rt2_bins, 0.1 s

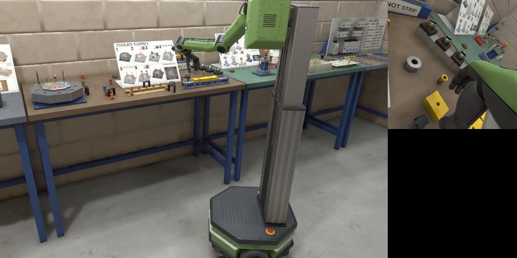R 392 -596 952, -12 5 -99, -61 -79 3, 56, tips 15 11 124, 23 82 125, 6 82 126, -10 40 66. Base. Camera 338 1553 1472, 2 -91 -41, -100 -3 3

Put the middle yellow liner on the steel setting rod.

0 125 124 125 127 126 106 107 128 128 128 128 128 128 128 128 128 128 128 128 128 128 128
